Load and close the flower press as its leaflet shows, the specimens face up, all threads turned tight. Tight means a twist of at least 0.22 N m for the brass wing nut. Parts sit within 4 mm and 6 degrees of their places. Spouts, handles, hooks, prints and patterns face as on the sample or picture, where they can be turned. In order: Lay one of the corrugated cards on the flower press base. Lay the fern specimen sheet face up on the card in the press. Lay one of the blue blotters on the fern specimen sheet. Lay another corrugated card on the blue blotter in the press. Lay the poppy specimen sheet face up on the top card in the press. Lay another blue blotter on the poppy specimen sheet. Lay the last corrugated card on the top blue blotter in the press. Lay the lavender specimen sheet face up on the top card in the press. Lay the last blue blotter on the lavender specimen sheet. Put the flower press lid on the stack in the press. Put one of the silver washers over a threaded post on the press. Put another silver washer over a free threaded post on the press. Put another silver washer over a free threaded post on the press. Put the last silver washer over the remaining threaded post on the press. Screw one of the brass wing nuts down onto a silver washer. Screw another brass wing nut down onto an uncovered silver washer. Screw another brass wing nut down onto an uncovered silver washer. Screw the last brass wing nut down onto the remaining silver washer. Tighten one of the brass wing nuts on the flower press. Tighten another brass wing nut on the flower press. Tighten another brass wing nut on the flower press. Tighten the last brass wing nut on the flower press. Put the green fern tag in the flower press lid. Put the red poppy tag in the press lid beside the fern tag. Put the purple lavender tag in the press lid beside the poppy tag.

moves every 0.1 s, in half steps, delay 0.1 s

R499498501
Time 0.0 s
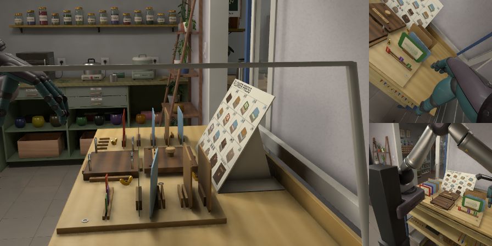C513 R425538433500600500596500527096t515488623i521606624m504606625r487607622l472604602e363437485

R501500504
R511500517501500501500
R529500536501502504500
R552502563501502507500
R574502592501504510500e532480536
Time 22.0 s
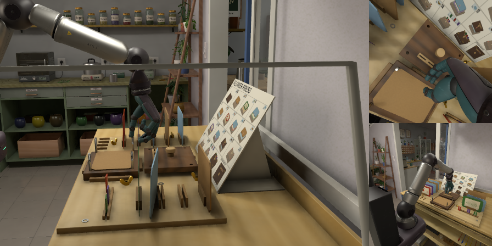C513 R464575537450586493586551511014t515532624i524561626m506562626r490540566l479539559e385482524

R504466435502500484500t500507498i500497499m500497499r500500499l500500499
R506452405502500479500t501512496i499494498m500495498r500500497l500500497
R508436379502500473500t500498501i500501500m500501500r500500501l500500501
R510432360504500469500m500502501r500500501l500500501
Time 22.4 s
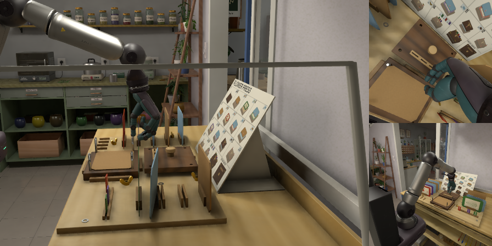C513 R465570527458590494590543511000t516542621i523556624m506557624r490540564l479539558e379478519

R512440350504500466500r500500502
R511454343505500465500m500501501
R511478340504500463500
R511498338504502463500
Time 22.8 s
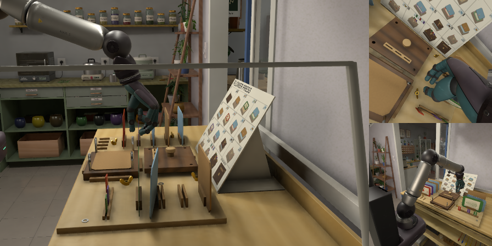C513 R469561503475597497596525512011t515533625i524560625m506560625r490540566l479539559e372475509

R511512343502502465500
R510518357502502468500
R507516388502500473500
R503510419502500482500
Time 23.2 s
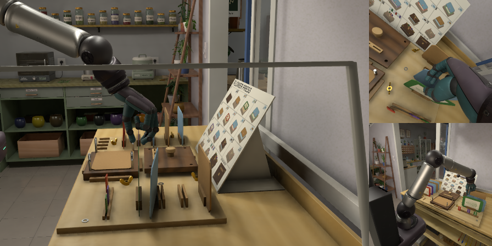C513 R472563478494600499599506512012t515533625i524560625m506560626r490540566l479539559e370478497

R501504455
R499502479
hold
hold
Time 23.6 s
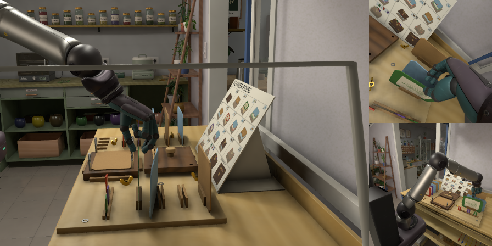C513 R473564470500600500599500512012t515533625i524560625m506560626r490540566l479539559e370479493

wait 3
R497498503
R498498504
hold
hold
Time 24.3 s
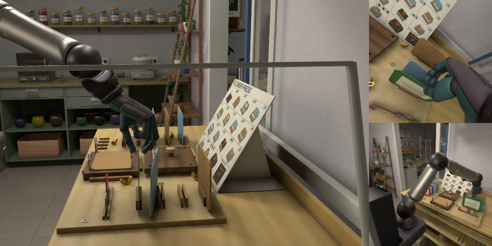C513 R473564471500600500599500512012t515533625i524560625m506560626r490540566l479539559e370479493

hold
R496500501501502499500
R494506500
R493514498
R494520500499502499500
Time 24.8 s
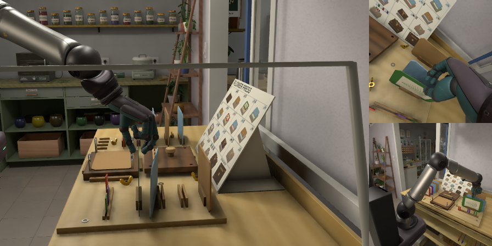C513 R473565471500600501599500511012t515533625i524560625m506560626r490540566l479539559e369479493

R497522500
R497520500
R497514500
hold
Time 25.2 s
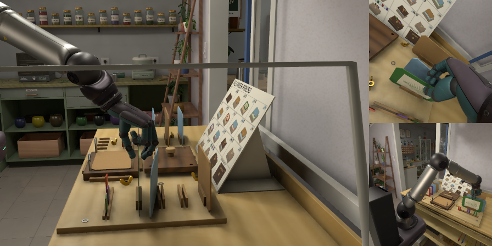C513 R472569470501600500599499511012t515533625i524560625m506560626r490540566l479539559e370480492

hold
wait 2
R499500501t500506500i500496500m500494500
R499502501
Rt500506500i500496500m500494500
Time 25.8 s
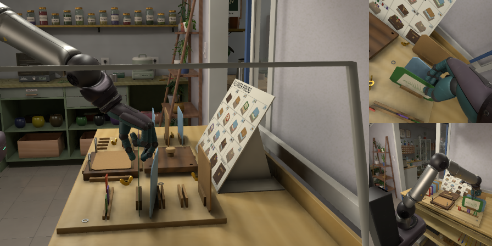C513 R472569471501600500599499511007t515536625i524559625m506557626r490540566l479539559e370480492

R497502500t500505499i500496500m500494499
Rt500505499i500496500
Rt500501499i500495500m500499499
Rt500503499i500500499m500498499
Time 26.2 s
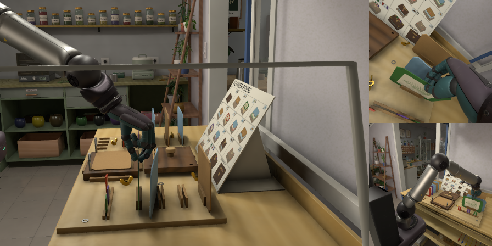C513 R472570471501600500599499511000t515540625i524554625m507553626r490540566l479539559e370480492

Rt500508498i499499499m499496498r500500498l500500499
Rt501513496i499498498m499494497r500500497l501500497
Ri499496499
R499492501m500493497r500500497l501501497
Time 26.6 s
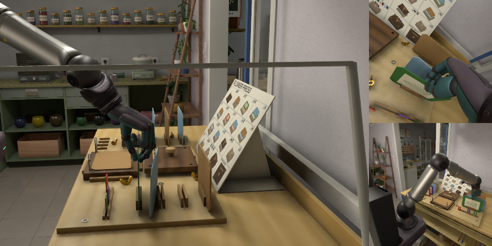C513 R472570471501600500599499511000t515541624i523554625m506553626r490540564l479539557e370480492

R498482504r500500497
R497462508i499496498r500500497l501501498
R495440513r500500497l500500498
R495424527498500507500
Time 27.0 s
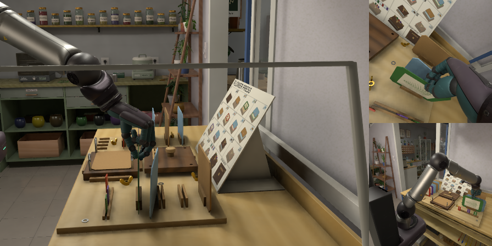C513 R472567471501600500599499511000t515541624i523553625m507553626r490540561l479540555e369478494

R493422548500498517500r500501497l500500498
R490434579498498532500
R483454610496500548500
R479474634493500556500r499501499l500501499
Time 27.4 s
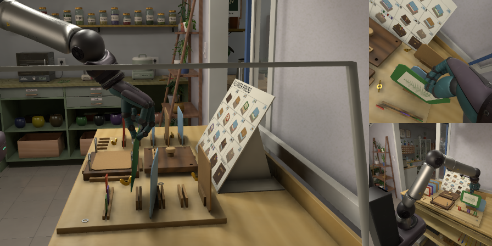C513 R471555480490599499599510512000t516541624i523554625m507552626r491541557l479540552e370476502

R475490651493500559500
R471502658493500556500
R469512659495500549500r500501499l500501499
R467520659496500542500
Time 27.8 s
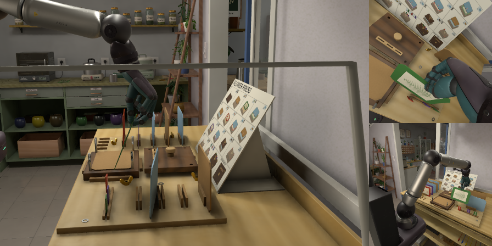C513 R465554504459591495590542511000t516541624i523554625m507552626r490542557l478541552e377477513

R465528655496500537500
R464534639496500531500
R465542614497500528500
R468542583498500521500
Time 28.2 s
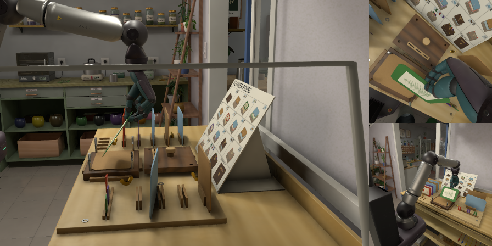C513 R459558528441580493580559509000t516541624i523554625m507552626r490542556l478542551e382480522

R475538549500500517500
R481526524
R488514508
hold
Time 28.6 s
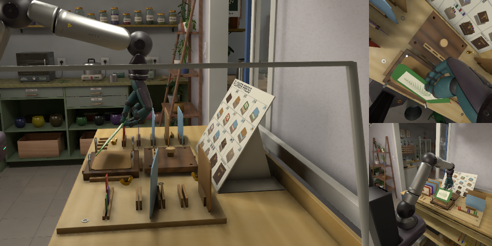C513 R455564537434575492574566509000t516541624i523554625m507552626r490542556l478542551e384482524

hold
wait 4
R499500496
hold
hold
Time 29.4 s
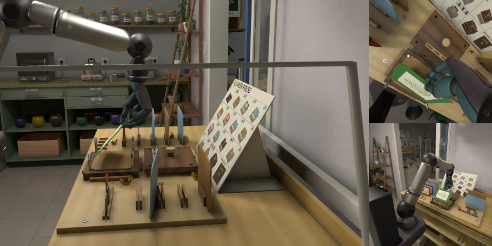C513 R455564537434575493574567509000t516541624i523554625m507552626r490542556l478542551e385482524

hold
hold
R493506498501496501500
R487516498504494502500
R483530497506490500500
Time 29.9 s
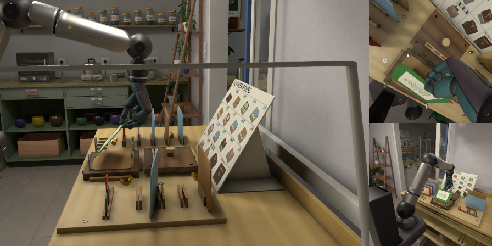C513 R454565537434574492574567510000t516541624i523554625m507552626r490542556l478542551e385482524

R483542497507488502500
R494550497506488500500
R508556500
R523560503
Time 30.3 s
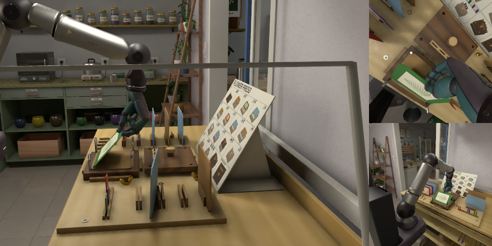C513 R453573536434574490572567517000t516541624i523554625m507552626r490542556l478542551e386483523

R528564503
R527564502
R523560501
R516546499
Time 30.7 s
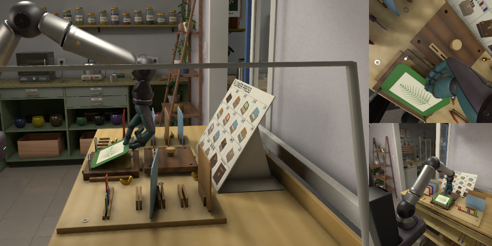C513 R458583537434574490572567517000t516541624i524555625m507553626r490542556l478542551e393489523

R508532500t500510496m498492495r500501500
hold
R500508500
hold
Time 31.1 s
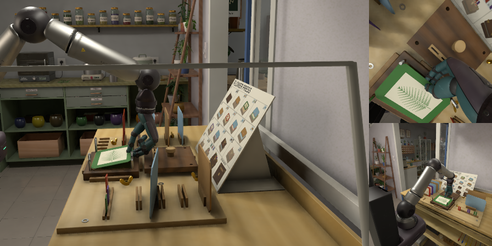C513 R459588537434574490572567517000t515541624i524556625m505553626r490543556l478542551e395491523

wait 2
Rt500507498i499495499m500494497
R501498499500500500500t500502499i500498499m500498499
R507498499t500499500i500501500m500501500
R516494499t500497500i500503500m500503500
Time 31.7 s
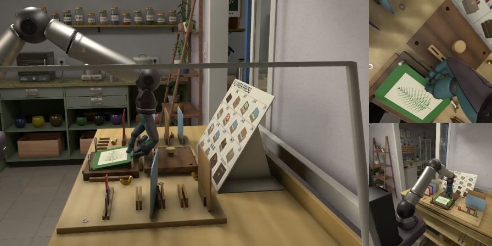C513 R460588537433574490572567517000t515540624i524557626m506555626r490543556l478542551e396492523

R520478500500502492500t500495500i500505500m500505500
R517458500502502482500t500492500i500506499m500508499r500498503l500498504
R508432500505504470500t500494500i500503500m500506499r500497504l500499503
R501418499505504465500m501503499r500500505l501498506
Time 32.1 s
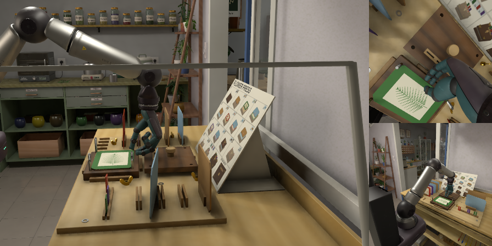C513 R463583537439579491577561517014t515533624i524563625m506562626r490541559l478540554e393489523

R499434499503504472500i500499500m501500500r500499503
R499462499r500500502l500500503
Rr500500502l500500502
Rr500500502l500500502
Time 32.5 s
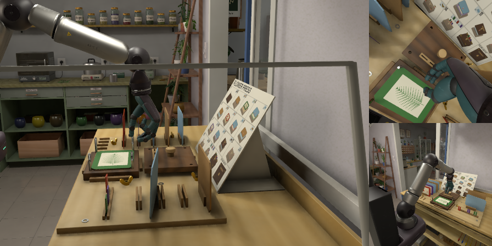C513 R463575537449586494584551517014t515532624i524562625m507562626r490541562l478539558e386483522

Rr500500502
Rr500500502
R498494507500500497500t500495500i500505500m500504499r500500502
R501490521500500494500m500504499
R505478548502500490500m500503500
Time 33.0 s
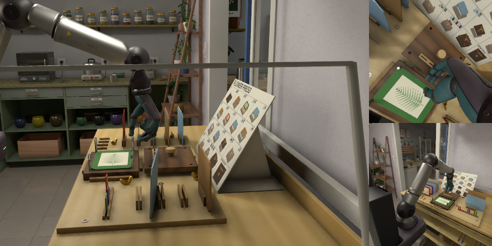C513 R464574539450587494585550517021t515529624i524565625m507565625r490541566l478539559e385482523

R507466579502500482500e480486522
R510452609503500475500
R511444633504500469500
R512444649504502466500
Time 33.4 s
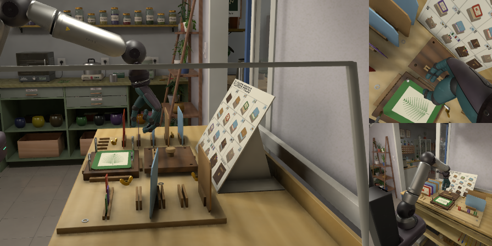C513 R466568554461592495590539517023t515527624i524566625m507566625r490541566l478539559e381479528

R513454656504502466500
R515470660505502465500
R516486662504500463500
R513498659504500463500
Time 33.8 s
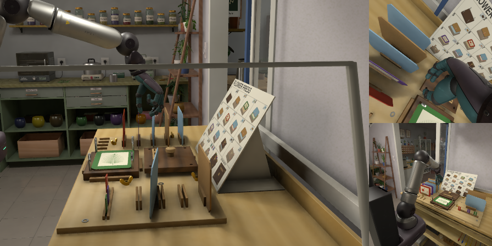C513 R469563580480598497596520517023t515527624i524566625m507566625r490541566l478539559e377478538

R512508652504500466500
R508510628505500470500
R506508596503500477500
R504504560502500484500
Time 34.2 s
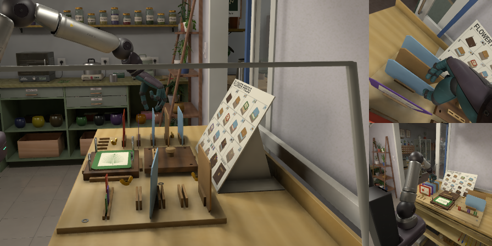C513 R471564603496600499598504517023t515527624i524566625m507566625r490541566l478539559e376481551

R501500530
R498500510502500496500
hold
hold
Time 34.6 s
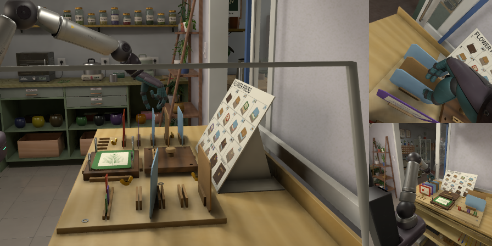C513 R472565607500600500599500517023t515527624i524566625m507566625r490541566l478539559e375482553

hold
R499516496500506500500t500504500i500496500m500495500
R499530493500512500500
R497534494500512500500i500495500m500495500
R499524496t500503500i500495500m500495500
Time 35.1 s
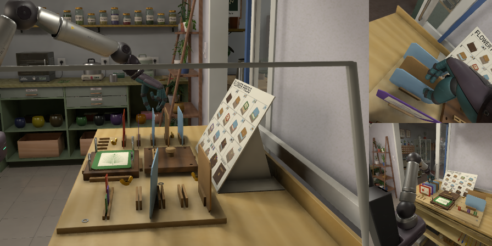C513 R472568606500600500599500513016t515531624i524563625m507562625r490541566l478539559e375483556

Ri500495500m500495500
Rt500503501i500495500m500495500
R497500497t500503501i500495500m500495500
Rt500504500i500495500m500495500
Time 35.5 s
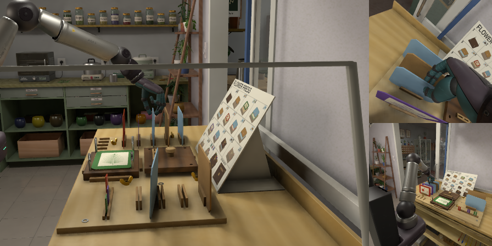C513 R472570606500600500599500511008t515533624i524557625m507556625r490541566l478539559e376483556

Rt500506500i500495500m500495500
Rt500506500i500496500
Rt500502499i499499499m500498499
Rt500505498i499498499m499497498r500500499
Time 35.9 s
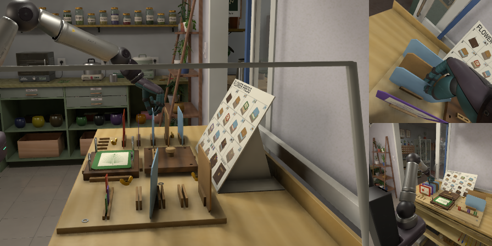C513 R472570606500600500599500511000t515537625i524552626m507552626r490541566l478539559e375483556

Rt501510496i499496498m499495497r500500497l501500497
Rt501512496i499495498m499494497
R499492496r500500497
R499482496m499493497r500500497l501500498
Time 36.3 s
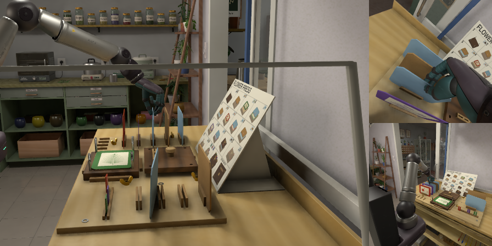C513 R472570606500600500599500511000t515538624i524552625m506551625r490541563l479539557e375483556

R499462493l500500498
R499438487500498500500m500494497r500500497l500500498
R501420472500498503500l500500498
R503414451500498506500r500501497l500501498
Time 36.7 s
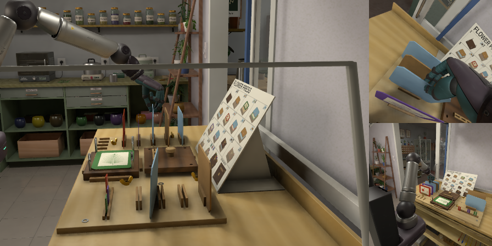C513 R472564605500600500599500512000t515538624i524552625m506551625r491541560l479539554e374481553

R506420420500498508500
R512432389500498514500
R514442365498498518500r499501498l500501498
R516452346498500521500
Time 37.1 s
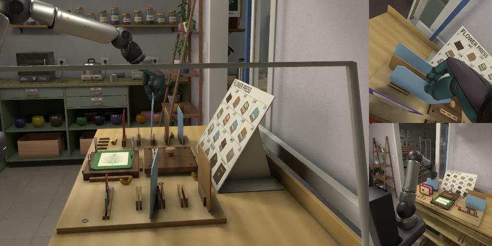C513 R474552592495600499599505513000t515538624i524552625m507551625r491541557l479540553e373477543

R512460342498500524500
R505470343498500527500
R488488351496500534500
R466514363496500542500
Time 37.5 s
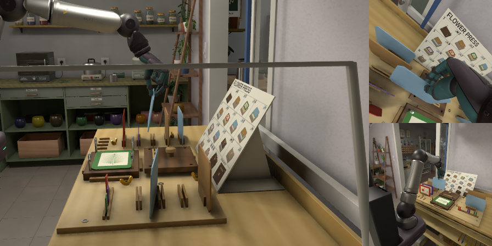C513 R476545567481598498597519512000t515538624i524552625m507551625r490542556l478541551e376476533

R445540376495500552500
R428564389496498559500
R422578406494498561500
R424580423496500554500
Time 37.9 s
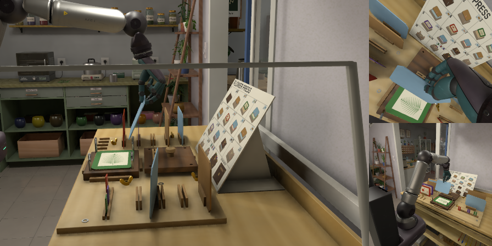C513 R466552547454589495588546512000t515538624i524552625m507551625r490542556l478541551e381479527

R438570443496500542500
R457554461497500528500
R474536478
R486518488498500507500
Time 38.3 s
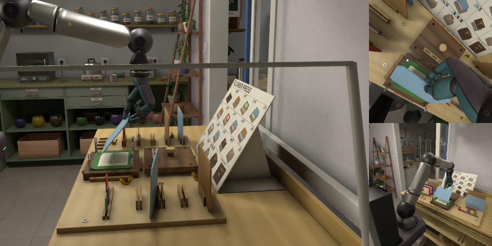C513 R456563537435576493575565510000t515538624i524552625m507551625r490542556l478541551e385482525

hold
hold
hold
R499500499
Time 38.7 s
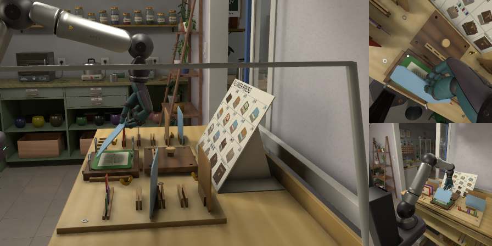C513 R455564537434574492574567510000t515538624i524552625m507551625r490542556l478541551e385482525

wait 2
R493506498500498500500
R486514497500496500500
R479528498503494500500
R479538498503494500500
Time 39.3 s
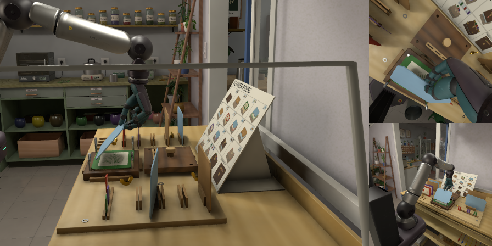C513 R454567536434574491573567512000t515538624i524552625m507551625r490542556l478541551e385482525

R492548500
R508554500
R524560502
R530564502
